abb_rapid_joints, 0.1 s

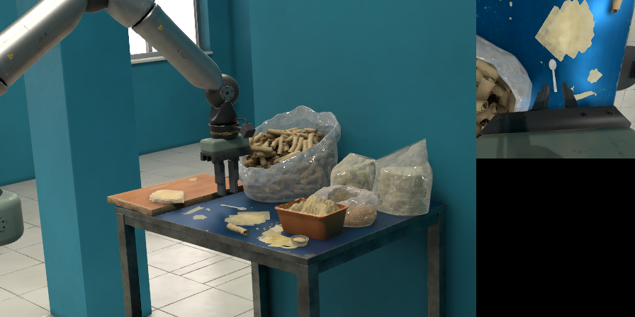R joints 13 48 -7 90 7 43 -112, 589 -175 45, 0 0 -100, -100 0 0, 26. Torso joints 484. Camera -575 -1489 486, 66 72 -21, 73 -68 -6
MoveAbsJ [12.9,47.7,-6.8,90.0,7.0,42.8,-112.4], vmax, fine, tool0;
g_MoveTo 26.3;
Set_torso [483.8];

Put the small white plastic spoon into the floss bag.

MoveAbsJ [13.1,50.0,-6.4,89.4,7.0,41.1,-112.3], vmax, fine, tool0;
